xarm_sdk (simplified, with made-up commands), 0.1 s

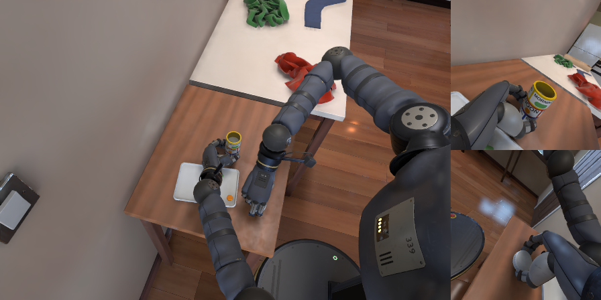R 355 -137 821, 0 0 -100, 18 98 0, 38, tips 15 20 124, 24 73 125, 6 73 125, -10 40 60, -21 40 55. L 471 -297 824, -55 -66 -51, -77 64 0, 40, tips 16 -18 124, 24 -73 125, 7 -73 125, -10 -40 61, -21 -40 55. Base. Camera 431 221 1628, 6 -54 -84, -98 -20 6
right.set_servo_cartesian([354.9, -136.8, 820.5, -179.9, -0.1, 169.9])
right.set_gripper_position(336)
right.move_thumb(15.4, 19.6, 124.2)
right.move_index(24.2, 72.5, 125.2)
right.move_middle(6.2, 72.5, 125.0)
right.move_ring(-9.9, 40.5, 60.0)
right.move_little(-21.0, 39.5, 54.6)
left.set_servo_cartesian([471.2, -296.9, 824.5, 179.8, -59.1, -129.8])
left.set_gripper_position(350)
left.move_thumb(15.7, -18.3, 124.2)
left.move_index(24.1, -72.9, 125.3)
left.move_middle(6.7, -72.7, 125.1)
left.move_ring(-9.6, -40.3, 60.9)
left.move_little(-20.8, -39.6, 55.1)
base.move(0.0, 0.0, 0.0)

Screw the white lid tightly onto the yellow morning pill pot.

right.set_servo_cartesian([355.1, -137.6, 827.0, -179.9, -0.2, 170.1])
right.set_gripper_position(209)
right.move_thumb(16.9, 46.6, 116.7)
right.move_index(22.1, 58.5, 122.2)
right.move_middle(6.1, 58.0, 121.0)
right.move_ring(-9.9, 41.0, 57.4)
right.move_little(-20.7, 39.5, 53.2)
left.set_servo_cartesian([471.2, -297.1, 823.9, 179.7, -59.1, -129.6])
left.set_gripper_position(221)
left.move_thumb(18.4, -54.0, 112.2)
left.move_index(21.8, -54.1, 120.2)
left.move_middle(5.9, -54.3, 118.9)
left.move_ring(-9.7, -40.3, 58.8)
left.move_little(-20.8, -39.3, 53.9)
